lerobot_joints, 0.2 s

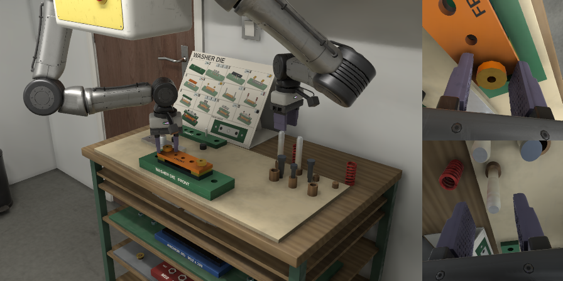R joints 37 39 -68 104 48 -85 -31, 421 -187 163, 0 0 -100, -100 1 0, 44. L joints -24 7 -36 117 -8 -94 86, 174 69 92, -1 0 -100, -77 63 0, 41. Torso joints 590. Base. Camera -620 -875 635, 66 64 -39, 69 -73 -1
{"right_j1.pos": 36.5, "right_j2.pos": 39.3, "right_j3.pos": -68.1, "right_j4.pos": 103.7, "right_j5.pos": 48.3, "right_j6.pos": -84.5, "right_j7.pos": -31.2, "right_grip.pos": 47, "left_j1.pos": -23.9, "left_j2.pos": 7.1, "left_j3.pos": -36.1, "left_j4.pos": 117.0, "left_j5.pos": -8.2, "left_j6.pos": -93.7, "left_j7.pos": 86.1, "left_grip.pos": 44, "t1.pos": 590.5, "forward.pos": 0.0, "left.pos": 0.0, "turn_left.pos": 0.0}

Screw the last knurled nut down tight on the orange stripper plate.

{"right_j1.pos": 36.5, "right_j2.pos": 39.4, "right_j3.pos": -68.1, "right_j4.pos": 103.7, "right_j5.pos": 48.2, "right_j6.pos": -84.5, "right_j7.pos": -31.2, "right_grip.pos": 47, "left_j1.pos": -29.3, "left_j2.pos": -1.7, "left_j3.pos": -28.3, "left_j4.pos": 116.8, "left_j5.pos": -14.9, "left_j6.pos": -91.3, "left_j7.pos": 105.5, "left_grip.pos": 44, "t1.pos": 590.4, "forward.pos": 0.0, "left.pos": -0.1, "turn_left.pos": 0.0}
